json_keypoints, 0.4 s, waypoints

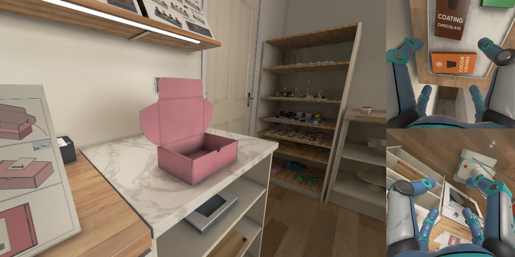R 411 -183 284, -1 0 -100, -88 48 1, 61, tips 0 -38 123, 38 0 123, 0 37 123, -37 0 123. L 103 829 101, -1 1 -100, 53 -85 -1, 101, tips 0 58 123, 57 0 123, 0 -57 124, -57 0 123. Base. Head 24 14. Camera 161 38 259, 89 40 -24, 41 -91 0
{"right": {"points": [412.2, -183.1, 404.2, 446.9, -202.2, 283.8, 375.3, -163.5, 284.5], "thumb": [0.0, -37.6, 123.1], "index": [37.5, 0.0, 122.9], "middle": [0.0, 37.3, 123.2], "ring": [-37.3, 0.0, 122.8]}, "left": {"points": [103.9, 827.3, 220.7, 135.6, 777.6, 99.8, 70.9, 880.2, 101.6], "thumb": [0.0, 57.6, 123.4], "index": [57.2, 0.0, 123.2], "middle": [0.0, -57.1, 123.6], "ring": [-57.1, 0.0, 123.5]}, "base": [0.0, 0.0, 0.000], "head": [0.420, 0.243]}

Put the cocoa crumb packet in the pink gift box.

{"right": {"points": [412.1, -183.0, 404.2, 447.1, -202.2, 283.8, 375.1, -163.3, 284.5], "thumb": [0.0, -37.3, 123.1], "index": [37.9, 0.0, 123.0], "middle": [0.0, 37.1, 122.9], "ring": [-38.5, 0.0, 122.7]}, "left": {"points": [67.9, 841.1, 218.5, 98.7, 790.8, 97.6, 35.7, 894.8, 99.4], "thumb": [0.0, 57.7, 123.3], "index": [57.5, 0.0, 123.1], "middle": [0.0, -57.4, 123.6], "ring": [-57.5, 0.0, 123.4]}, "base": [0.0, 0.0, 0.001], "head": [0.418, 0.243]}
